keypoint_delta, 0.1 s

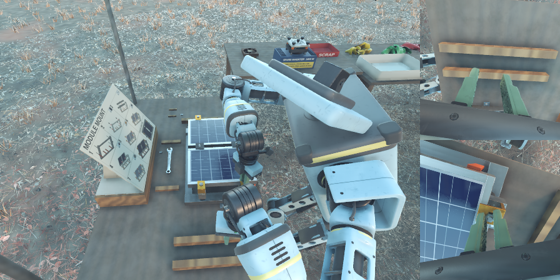R 132 714 529, 0 100 0, 55 -1 -84, 12. L 68 654 271, -1 100 1, -100 -1 9, 34. Base. Camera 1643, 0 69 73, 100 0 0

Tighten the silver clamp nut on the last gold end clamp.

R499501499516500495484500509 L500501500500499500500499500 B500500500
